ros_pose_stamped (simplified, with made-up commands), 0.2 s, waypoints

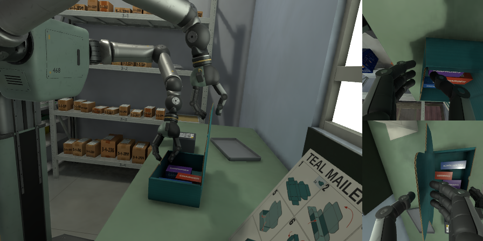R 667 -27 1089, 26 0 -96, -96 -1 -26, 31, tips 0 -25 145, 23 23 146, 0 23 146, -23 23 147. L 501 79 864, 0 -47 -88, 100 0 0, 29, tips 0 24 144, 23 -23 146, 0 -22 146, -23 -23 146. Base. Camera 695 -742 1218, -16 96 -23, 98 18 7
right_pose: {position: {x: 0.6671, y: -0.0272, z: 1.0885}, orientation: {x: -0.705, y: 0.697, z: -0.093, w: 0.095}}
right_gripper: {position: 0.0305}
right_thumb: {thumb_x: 0.0000, thumb_y: -0.0248, thumb_z: 0.1450}
right_index: {index_x: 0.0230, index_y: 0.0232, index_z: 0.1464}
right_middle: {middle_x: 0.0000, middle_y: 0.0234, middle_z: 0.1462}
right_ring: {ring_x: -0.0230, ring_y: 0.0232, ring_z: 0.1469}
left_pose: {position: {x: 0.5015, y: 0.0788, z: 0.8636}, orientation: {x: 0.686, y: 0.686, z: -0.171, w: 0.173}}
left_gripper: {position: 0.0288}
left_thumb: {thumb_x: 0.0000, thumb_y: 0.0241, thumb_z: 0.1444}
left_index: {index_x: 0.0230, index_y: -0.0228, index_z: 0.1463}
left_middle: {middle_x: 0.0000, middle_y: -0.0225, middle_z: 0.1464}
left_ring: {ring_x: -0.0230, ring_y: -0.0225, ring_z: 0.1464}
base: {forward: 0.0000, left: 0.0000, turn_left: 0.000}

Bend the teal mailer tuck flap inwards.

right_pose: {position: {x: 0.6674, y: -0.0272, z: 1.0884}, orientation: {x: -0.705, y: 0.697, z: -0.093, w: 0.095}}
right_gripper: {position: 0.0234}
right_thumb: {thumb_x: 0.0000, thumb_y: -0.0198, thumb_z: 0.1450}
right_index: {index_x: 0.0230, index_y: 0.0182, index_z: 0.1464}
right_middle: {middle_x: 0.0000, middle_y: 0.0194, middle_z: 0.1462}
right_ring: {ring_x: -0.0230, ring_y: 0.0172, ring_z: 0.1469}
left_pose: {position: {x: 0.5013, y: 0.0786, z: 0.8636}, orientation: {x: 0.686, y: 0.686, z: -0.171, w: 0.173}}
left_gripper: {position: 0.0228}
left_thumb: {thumb_x: 0.0000, thumb_y: 0.0201, thumb_z: 0.1444}
left_index: {index_x: 0.0230, index_y: -0.0188, index_z: 0.1463}
left_middle: {middle_x: 0.0000, middle_y: -0.0184, middle_z: 0.1464}
left_ring: {ring_x: -0.0230, ring_y: -0.0185, ring_z: 0.1464}
base: {forward: 0.0000, left: -0.0001, turn_left: 0.000}
